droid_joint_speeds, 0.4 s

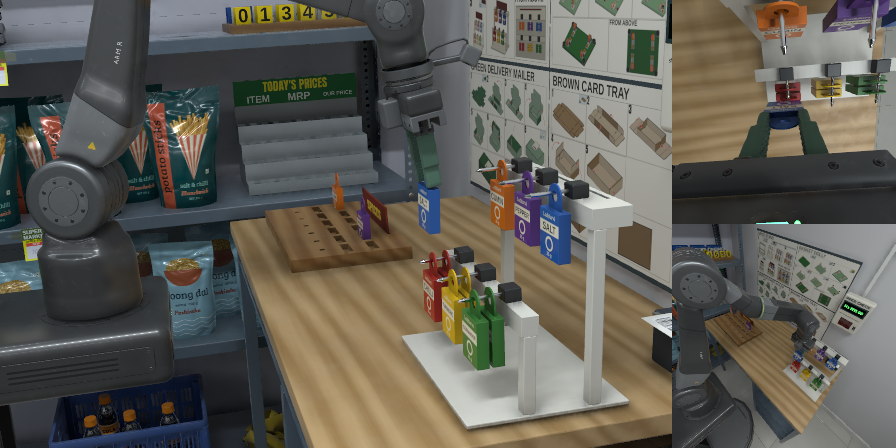R joints 17 27 81 4 62 -18, 538 -198 263, 17 1 -99, 0 -100 -1, 31. Torso joints 525. Base. Camera 200 -1248 504, 19 95 -27, 98 -21 -6

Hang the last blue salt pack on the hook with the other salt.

[0.41, 0.29, -0.45, 0.07, 0.19, -0.42, 1.00, 0.000, 0.000, 0.000, 0.000]
